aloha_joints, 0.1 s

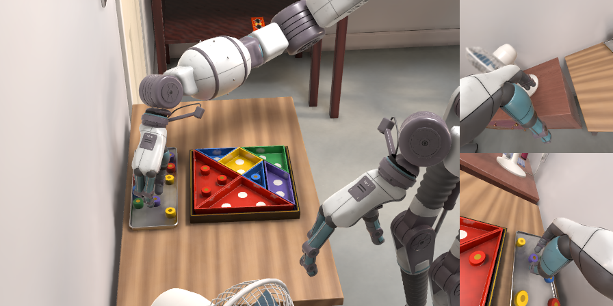R joints 44 29 -35 69 63 -57 -36, 784 -207 34, 3 3 -100, 69 73 4, 16, tips 21 33 153, 23 84 155, 9 54 93. L joints 34 61 -32 123 41 -75 45, 591 317 247, 0 0 -100, -100 0 0, 119, tips 21 13 152, 30 -130 154, 6 -130 154. Torso joints 568. Base. Camera 1117 1041 1132, -31 -73 -61, -91 40 -1
[0.587, 1.065, -0.560, 2.140, 0.718, -1.315, 0.792, 1.00, 0.021, 0.013, 0.152, 0.030, -0.130, 0.154, 0.006, -0.130, 0.154, 0.762, 0.499, -0.607, 1.211, 1.093, -0.989, -0.621, 0.13, 0.021, 0.033, 0.153, 0.023, 0.084, 0.155, 0.009, 0.054, 0.093, 0.568, 0.000, 0.000, 0.000]

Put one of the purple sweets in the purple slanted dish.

[0.586, 1.065, -0.560, 2.141, 0.718, -1.315, 0.792, 1.00, 0.021, 0.013, 0.152, 0.030, -0.130, 0.154, 0.006, -0.130, 0.154, 0.759, 0.495, -0.607, 1.200, 1.093, -0.980, -0.631, 0.13, 0.021, 0.032, 0.153, 0.023, 0.083, 0.155, 0.009, 0.054, 0.093, 0.568, 0.000, 0.000, 0.000]
